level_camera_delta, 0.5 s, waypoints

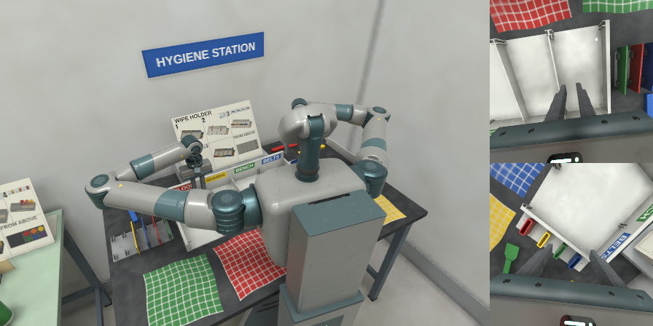R 228 834 1180, 0 100 0, -84 0 55, 90. L -229 849 911, 0 100 0, -89 0 -45, 24. Base. Camera 982, -2 60 80, 100 4 0

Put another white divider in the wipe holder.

R567501540500550500491 L500500500 B500500500
